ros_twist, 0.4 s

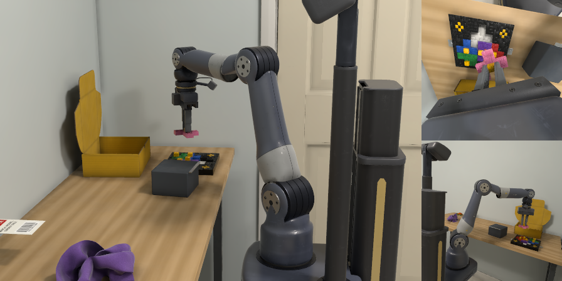R 385 -332 142, 0 0 -100, -42 91 0, 15. Base. Camera 75 1483 585, 12 -96 -26, -99 -12 -1

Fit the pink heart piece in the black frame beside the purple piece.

twist: {linear: {x: -0.091, y: -0.090, z: -0.153}, angular: {x: 0.00, y: -0.02, z: -0.92}}
gripper: {position: 0.000}
cmd_vel: {linear: {x: 0.000, y: 0.000}, angular: {z: 0.000}}
